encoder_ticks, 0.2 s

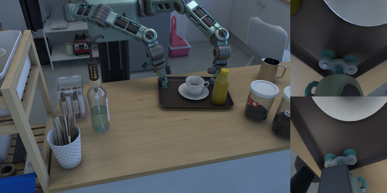R joints 107 -25 51 49 41 -35 -67, 590 202 866, 12 28 -95, 94 -35 1, 0. L joints 115 12 -27 62 -31 -50 -68, 647 459 865, 0 0 -100, -94 -34 0, 0. Torso joints 605. Camera 1639 -138 1617, -78 17 -61, 21 98 0
3260,1763,2631,2610,2512,1655,1287,0,3353,2190,1743,2750,1695,1483,1273,0,605

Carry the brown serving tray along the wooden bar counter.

3255,1786,2647,2639,2495,1688,1290,40,3351,2191,1743,2747,1696,1482,1273,40,605
